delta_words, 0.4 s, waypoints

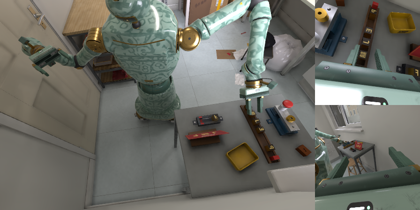R -496 433 487, 81 7 -59, -59 -6 -81, 110. L 410 664 329, 13 70 -70, -98 -2 -20, 42. Base. Camera 732, -8 86 50, 100 9 0

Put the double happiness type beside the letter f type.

R right 0 L right 6 up 1 away 1 tipnear 1 cw 4 B500500500
